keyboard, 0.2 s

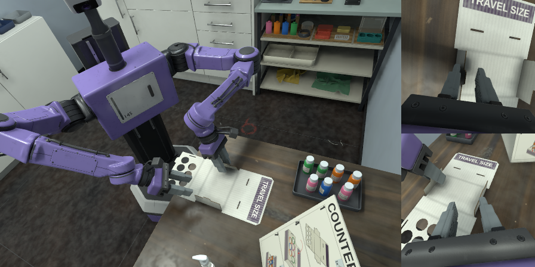R -160 692 402, 80 60 2, 9 -9 -99, 42. L -42 733 494, 26 93 -25, -46 -10 -88, 30. Base. Camera 777, -13 74 66, 99 17 0

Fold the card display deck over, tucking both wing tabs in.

R> a15 f2 w17 k1 q8 l1 z4 L> d5 f4 w4 i4 j4
